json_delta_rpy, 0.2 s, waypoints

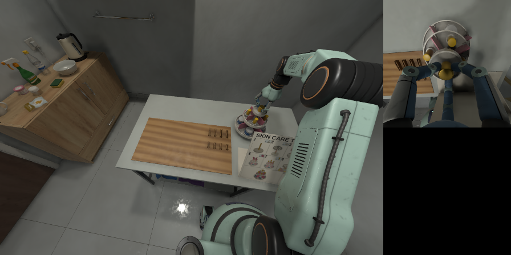R 609 -119 1002, -1 0 -100, -57 -82 0, 25, tips 0 -22 146, 16 8 146, -17 14 147. Base. Camera 39 219 1559, 55 8 -83, 14 -99 0

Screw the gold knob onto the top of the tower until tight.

{"arm": {"position": {"x": 0.8, "y": 2.5, "z": 0.8}, "rotation": {"roll": 0.0, "pitch": -0.1, "yaw": 0.1}, "grip": 0.20, "thumb": {"thumb_x": 0.0, "thumb_y": -3.0, "thumb_z": 0.0}, "index": {"index_x": 2.6, "index_y": 1.6, "index_z": 0.1}, "middle": {"middle_x": -3.0, "middle_y": 1.2, "middle_z": 0.0}}}
